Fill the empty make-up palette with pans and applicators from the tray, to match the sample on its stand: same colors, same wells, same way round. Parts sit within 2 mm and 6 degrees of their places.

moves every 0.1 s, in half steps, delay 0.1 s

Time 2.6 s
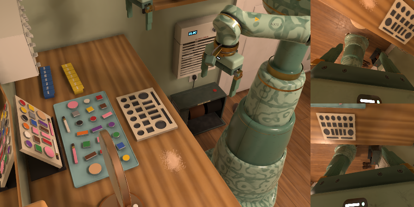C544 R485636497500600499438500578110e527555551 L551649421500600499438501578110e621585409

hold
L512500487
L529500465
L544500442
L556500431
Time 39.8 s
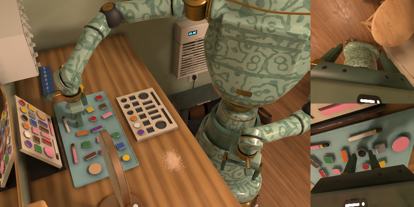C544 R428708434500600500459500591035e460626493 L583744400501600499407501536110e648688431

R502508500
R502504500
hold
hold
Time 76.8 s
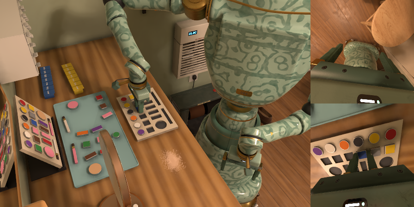C544 R485709453500600500458500591025e462619512 L584744400501600499407501536110e648688431

R500500500
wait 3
R500500500500500500503
hold
R500496500
R500484502
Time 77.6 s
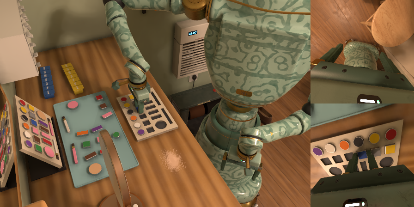C544 R485709453500600500458500591028e462619512 L584744400501600499407501536110e649688431

R496476496
R484476480500502500500
R466478460500504500500
R450480441500506500500
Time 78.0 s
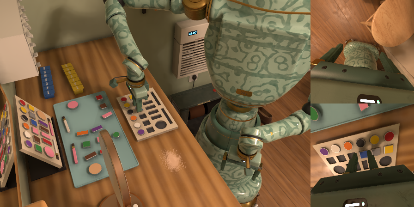C544 R481704449500600500460500592028e462618512 L584744400501600499407501536110e649688431

R439482430500506500507
R435488425500504500500
R433494423500504500500
R433498423500506502500
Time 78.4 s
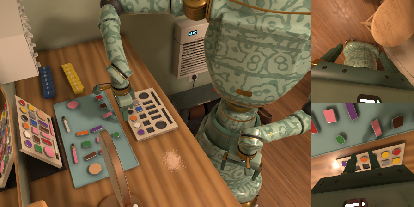C544 R468701433501600500463500593035e460623501 L584744400501600499407501536110e649688431

R435504425500506502500
R438508432498504502500
R448512441498504502500
R460514456500506502500
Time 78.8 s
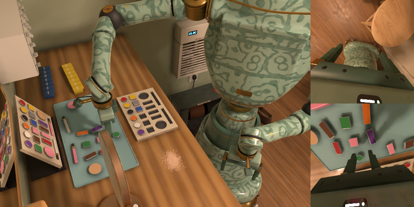C544 R455703418501600500467500594035e461628488 L583744400501600499407501536110e649688431

R475514471500506502500
R487510487
R494504495498502502500
hold
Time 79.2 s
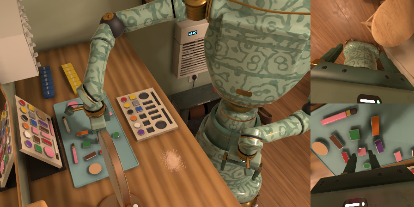C544 R451705414501600500469500595035e462630483 L584744400501600499407501536110e649688431

R500500500
hold
hold
R502508502500502500500
R502518502
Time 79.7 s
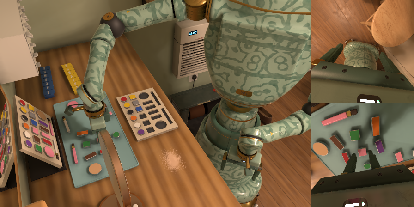C544 R451706414500600500470500595035e462631483 L584744400501600499407501536110e649688431

R500518500e501500492
R500514500
R500506500
R502504502
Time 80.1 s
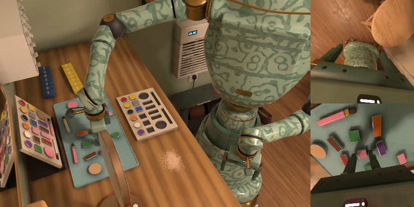C544 R451709414500600500471500596035e462631482 L584744400501600499407501536110e648688431

hold
R500500500
R500500500500500500488
hold
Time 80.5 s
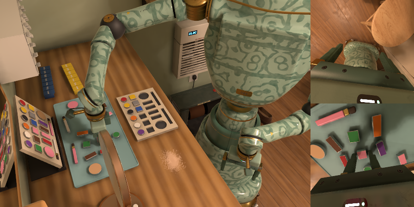C544 R451709414500600500471500596025e462631482 L584744400501600499407501536110e648688431

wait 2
R500496500
R500484500
R504474502
R517474514
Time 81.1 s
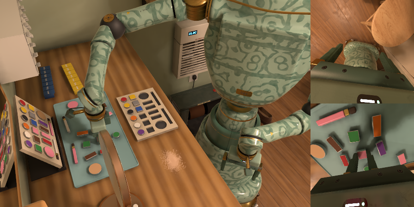C544 R451707414500600500471500596025e462630483 L583744400501600499407501536110e648688431

R533478527500498500500
R552480541500496500500
R567484553502494500500
R575490558502494500500
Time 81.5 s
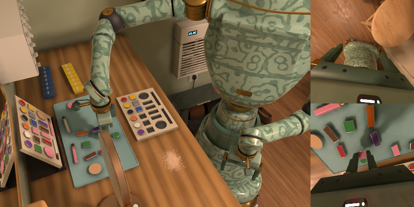C544 R460703420500600499469500595025e460626492 L583744400501600499407501536110e648688431

R576494560500494498500
R576498560500494498500
R574502560
R571508555502496498500
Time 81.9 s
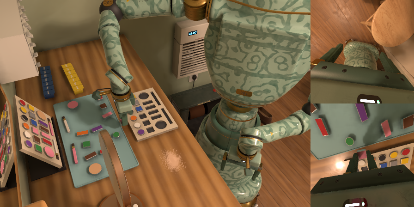C544 R476702433499600499465500594025e460623501 L584744400501600499407501536110e648688431

R563512551502494498500
R548514539500494500500
R533514527500494500500
R521510516
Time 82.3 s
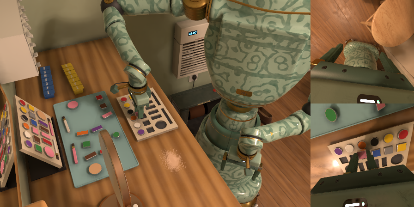C544 R487704443499600500461500592025e461623505 L584744400501600499407501536110e648688431

R509506507500496498500
hold
hold
hold
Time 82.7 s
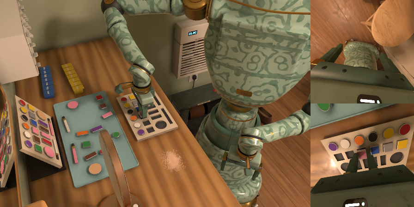C544 R489706444500600500459500591025e461623505 L584744400501600499407501536110e648688431

R500502500
R502508500500498500500
R502510502
R502510502
R500510500
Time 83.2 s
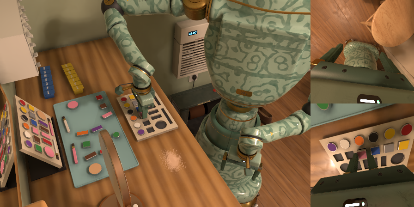C544 R489707444500600500458500591025e461624505 L584744400501600499407501536110e649688431

R500508500
R500504500
R500502500
hold
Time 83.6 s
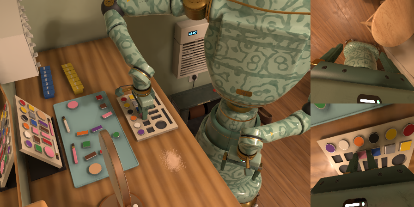C544 R489709444500600500458500591025e461624504 L584744400501600499407501536110e649688431

hold
R500502500500500500503
hold
R500494500
R500482502
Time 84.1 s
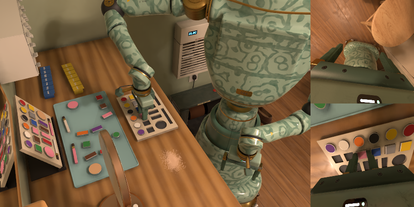C544 R489709444500600500458500591028e461624504 L584744400501600499407501536110e649688431

R489474505
R469474511500498500500
R442478518500496500500
R417482528500496500500
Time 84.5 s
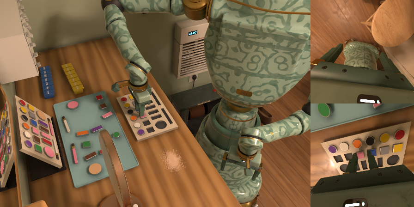C544 R482704446500600500457500590028e461620510 L584744400501600499407501536110e649688431

R402486533500496500507
R398492534500496500500
R402500533500496500500
R408506531500496500500
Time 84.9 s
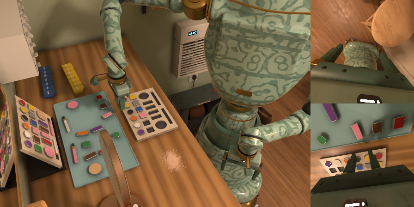C544 R461702453501600500454500589035e463613517 L584744400501600499407501536110e649688431

R423510525500494502500
R444512519500494502500
R467512511
R483508506500498500500
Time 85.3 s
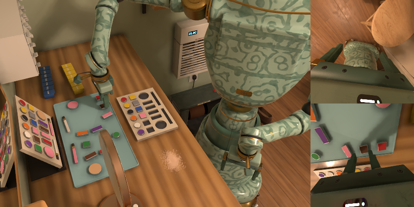C544 R448705457500600500451500587035e463613518 L584744400501600499407501536110e649688431

R494504503500498500500
hold
hold
hold
R502508500500498502500
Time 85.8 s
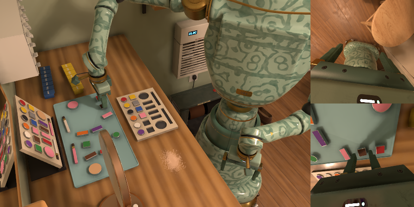C544 R448705457501600500450501587035e463613518 L584744400501600499407501536110e649688431

R502516500
R502518500
R500514500
R500508502
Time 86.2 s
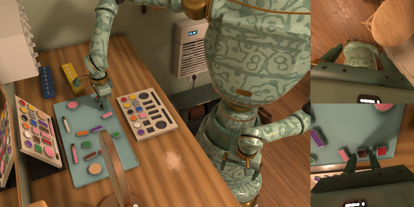C544 R448709457500600500450500586035e463614517 L583744400501600499407501536110e648688431

hold
R502500500
R502500500500500500488
hold
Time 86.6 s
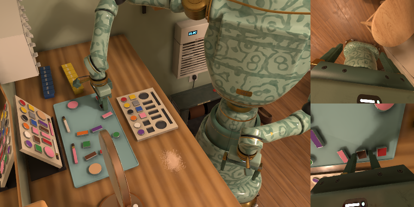C544 R448709457500600500450500586026e463614517 L584744400501600499407501536110e648688431

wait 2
R500496500
R500484500
R504474498
R519472490
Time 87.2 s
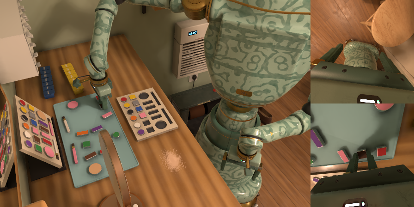C544 R448707457500600500449500586025e463613518 L583744400501600499407501536110e648688431

R538478480500502500500
R561482470500504500500
R580484462500504500500
R589486457500504498500
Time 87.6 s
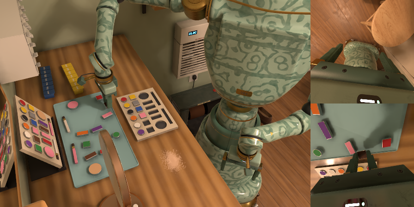C544 R458703452500600500451500587025e463614516 L584744400501600499407501536110e648688431

R589492455500504498500
R587500456502506500500
R587504456e489530447
R585508458500504500500e492530443
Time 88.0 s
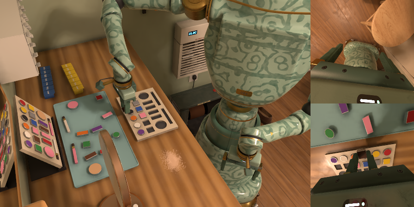C544 R477702443500600500454500589025e461621507 L583744400501600499407501536110e648688431

R574510461500504500500e495532445
R559514474500504498500
R540514482498504498500
R521510490498504500500
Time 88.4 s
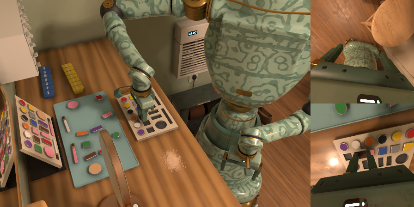C544 R491704436500600500457500590025e460627497 L584744400501600499407501536110e648688431

R511506495500504500500
hold
hold
hold
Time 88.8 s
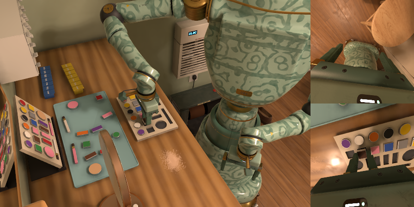C544 R493706435500600500459500591025e461628496 L584744400501600499407501536110e648688431

R500504502
R502508502
R502510502
R502510502
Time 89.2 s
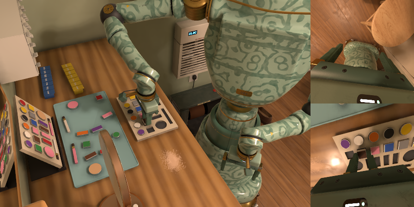C544 R493707435500600500459500591025e461628496 L584744400501600499407501536110e649688431

R500510500
R500508500
R500504500
R500502500
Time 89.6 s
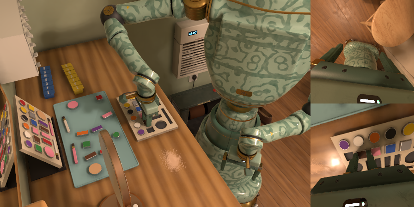C544 R494709435500600500459500591025e461629495 L584744400501600499407501536110e649688431

hold
hold
R500500500
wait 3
R500500500500500500503
hold
R500494500
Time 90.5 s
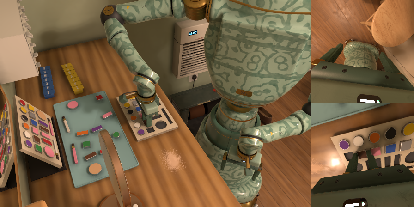C544 R493709435500600500459500591028e461629495 L584744400501600499407501536110e649688431

R500484500
R494476497500502500500
R477476490500504500500
R456478480500504500500
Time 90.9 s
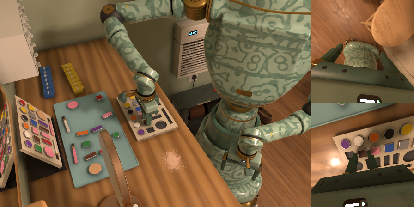C544 R492705435500600500460500592028e461627496 L584744400501600499407501536110e649688431

R433478467500506500500
R420480460500508500507
R414486457500508500500
R414490457500506502500
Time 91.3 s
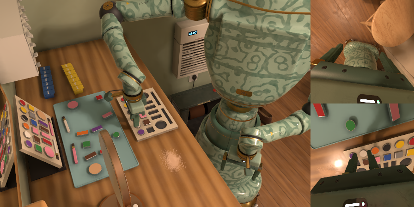C544 R477701427501600500464500593035e460626494 L584744400501600499407501536110e649688431

R412494455500506502500
R412498455500508502500
R412504457500508502500
R414506457498508502500
